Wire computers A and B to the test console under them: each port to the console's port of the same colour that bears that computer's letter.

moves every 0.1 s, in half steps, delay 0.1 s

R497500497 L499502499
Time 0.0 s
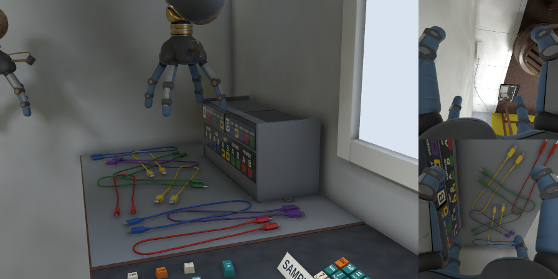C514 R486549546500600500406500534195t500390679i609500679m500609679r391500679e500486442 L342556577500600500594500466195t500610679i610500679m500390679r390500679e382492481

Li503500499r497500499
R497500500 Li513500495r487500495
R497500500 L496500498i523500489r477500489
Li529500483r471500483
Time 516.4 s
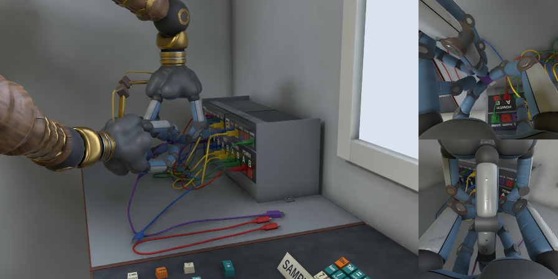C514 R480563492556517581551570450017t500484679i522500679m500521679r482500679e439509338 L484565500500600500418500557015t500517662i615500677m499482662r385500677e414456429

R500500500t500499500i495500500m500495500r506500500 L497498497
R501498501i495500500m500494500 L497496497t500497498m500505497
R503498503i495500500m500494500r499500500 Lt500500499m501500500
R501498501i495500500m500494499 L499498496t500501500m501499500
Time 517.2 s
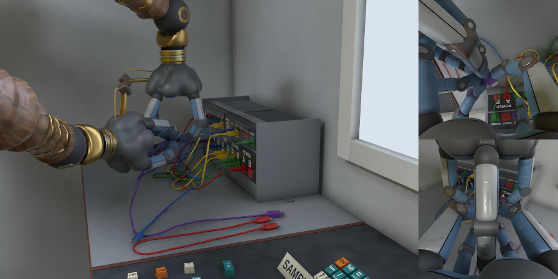C514 R480562493556517581551570450005t500485679i513499678m500510679r487500679e440508339 L484564500500600500418500557020t500520663i615500677m499480663r385500677e414456429

Rt500506497i490501495m501491494r511500494 L506480506i517500491r483500491
L510468513t500502500i521500487r480500487
L511460517r486500490
Rm501491495 L514448523i511500492r487500490e533468532
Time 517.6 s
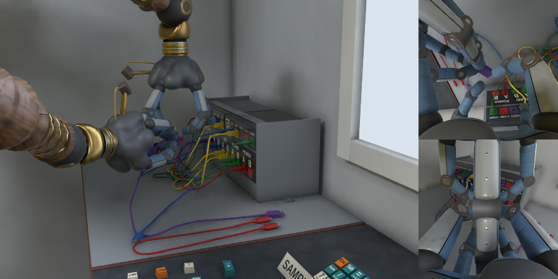C514 R480562493556517581551570450002t500487678i511500677m499509678r490500678e440508339 L486559502500600500418500557027t500523663i635500666m499477663r366500667e414454430

R497500497 L516436526i507500495r491500493
L519428529i505500496
Rt500506496i491500495m501490494r511500494 L519430529i504500497r498500498
L516440523e536470538
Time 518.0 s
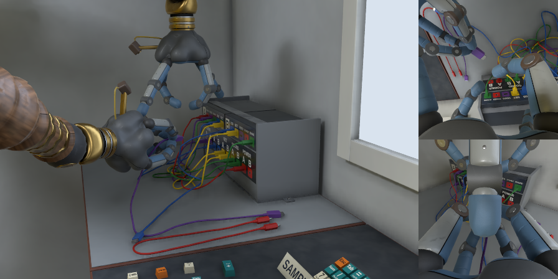C514 R480562493556517581551570450002t500487678i511500677m499509678r490500678e440507339 L490545508500600500418500557027t500523663i644500659m499476663r354500658e417447434

Rt500507496 L511458517
Ri490500494r512499493 L507476510
Rm501489493
hold
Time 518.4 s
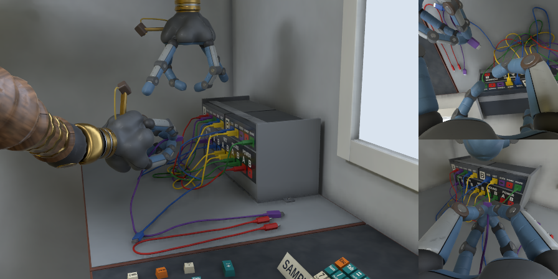C514 R480562493556517581551570450002t500487678i511500677m499509678r490501678e440507339 L493536512500600500418500557027t500523663i646500657m499476663r354500658e419442437

L497500497
hold
R498502504500506497500 L499494501e524506516
R494504517500514494500 L501482507e529522513
R489508532499526493500t500508496i489500494m501488493r513499493 L508470520500496500500e536520521
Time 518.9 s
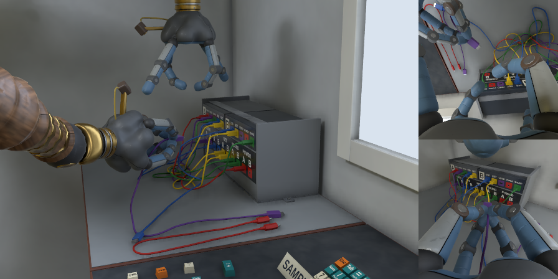C514 R480562493558517580551569449002t500487678i511500677m499509678r490501678e441508340 L493536512500600500418500557027t500523663i646500658m499476663r354500658e420443437

R488512548497540489500i488500493r514499492 L512460536500492500500e546502536
R485514559496548484500t500509495m501487492 L516468551500486500500m501501499e557494551
R483514563496552484500 L521494563500476500500t500497498i498500502m501505497r502500502e569508558
R487516562497552486500 L524518571500468500500t500499500i500499500m500501500r499500500e579524565
